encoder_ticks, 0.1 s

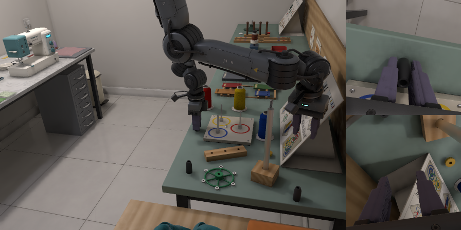R joints 7 -3 15 81 -39 -84 -44, 464 -239 191, 5 14 -99, -93 36 0, 38. L joints -25 3 -49 74 27 -52 26, 79 22 23, 0 0 -100, 0 100 0, 20. Torso joints 776. Base. Camera 347 -1099 688, -28 84 -47, 96 28 -7
2123,2011,2217,2968,1603,1092,1544,38,1769,2085,1489,2887,2350,1460,2341,20,776,0,0,2048

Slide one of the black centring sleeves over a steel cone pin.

2123,2016,2213,2962,1612,1098,1549,38,1766,2090,1485,2901,2357,1451,2338,13,776,0,0,2048
